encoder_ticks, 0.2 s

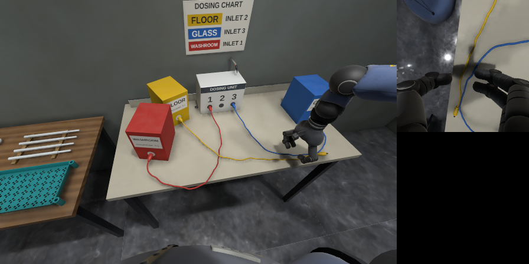R joints 114 70 -125 127 -76 -1 128, 550 -443 80, -1 -1 -100, 96 29 -1, 42, tips 0 -33 159, 15 32 160, -15 32 160. Torso joints 673. Base. Head 0 48. Camera 133 -8 686, 66 1 -75, 1 -100 -1
3348,2840,623,3494,1184,2037,3506,42,0,-33,159,15,32,160,-15,32,160,673,0,0,2048,2053,2596

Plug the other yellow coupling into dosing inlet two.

3349,2878,629,3447,1161,2032,3479,42,0,-33,159,15,32,160,-15,32,161,673,0,0,2048,2053,2595
